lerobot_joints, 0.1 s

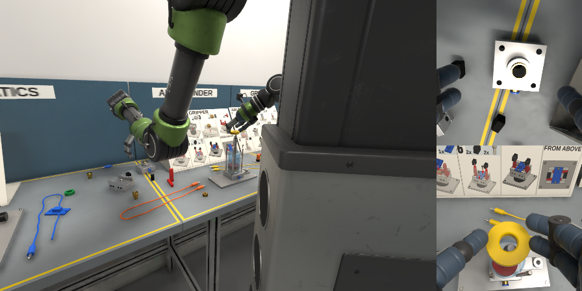R joints -40 7 122 34 -87 81, 463 158 225, 63 39 -68, 63 -76 14, 35, tips 0 -28 146, 12 23 146, -12 25 147. L joints 49 22 89 41 -102 102, 482 571 98, 5 5 -100, 77 -64 0, 88, tips 0 53 146, 12 -52 147, -12 -52 147. Torso joints 646. Base. Camera -321 164 388, 95 7 -29, 8 -100 3
{"right_j1.pos": -39.7, "right_j2.pos": 6.8, "right_j3.pos": 122.5, "right_j4.pos": 33.9, "right_j5.pos": -87.0, "right_j6.pos": 80.9, "right_grip.pos": 28, "right_thumb_x.pos": 0.0, "right_thumb_y.pos": -27.9, "right_thumb_z.pos": 145.6, "right_index_x.pos": 11.5, "right_index_y.pos": 23.0, "right_index_z.pos": 146.3, "right_middle_x.pos": -11.5, "right_middle_y.pos": 25.0, "right_middle_z.pos": 146.8, "left_j1.pos": 48.7, "left_j2.pos": 21.9, "left_j3.pos": 89.2, "left_j4.pos": 41.1, "left_j5.pos": -101.8, "left_j6.pos": 102.4, "left_grip.pos": 69, "left_thumb_x.pos": 0.0, "left_thumb_y.pos": 53.0, "left_thumb_z.pos": 145.7, "left_index_x.pos": 11.5, "left_index_y.pos": -51.7, "left_index_z.pos": 146.9, "left_middle_x.pos": -11.5, "left_middle_y.pos": -51.7, "left_middle_z.pos": 146.8, "t1.pos": 645.5, "forward.pos": 0.0, "left.pos": 0.0, "turn_left.pos": 0.0}

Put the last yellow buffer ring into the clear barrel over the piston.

{"right_j1.pos": -39.8, "right_j2.pos": 6.7, "right_j3.pos": 122.6, "right_j4.pos": 33.9, "right_j5.pos": -87.0, "right_j6.pos": 81.0, "right_grip.pos": 16, "right_thumb_x.pos": 0.0, "right_thumb_y.pos": -24.7, "right_thumb_z.pos": 145.2, "right_index_x.pos": 11.5, "right_index_y.pos": 22.5, "right_index_z.pos": 145.6, "right_middle_x.pos": -11.5, "right_middle_y.pos": 20.3, "right_middle_z.pos": 145.7, "left_j1.pos": 48.1, "left_j2.pos": 24.9, "left_j3.pos": 84.2, "left_j4.pos": 41.4, "left_j5.pos": -103.2, "left_j6.pos": 104.4, "left_grip.pos": 69, "left_thumb_x.pos": 0.0, "left_thumb_y.pos": 53.4, "left_thumb_z.pos": 145.6, "left_index_x.pos": 11.5, "left_index_y.pos": -52.1, "left_index_z.pos": 146.8, "left_middle_x.pos": -11.5, "left_middle_y.pos": -52.1, "left_middle_z.pos": 146.8, "t1.pos": 645.5, "forward.pos": 0.0, "left.pos": 0.1, "turn_left.pos": 0.0}
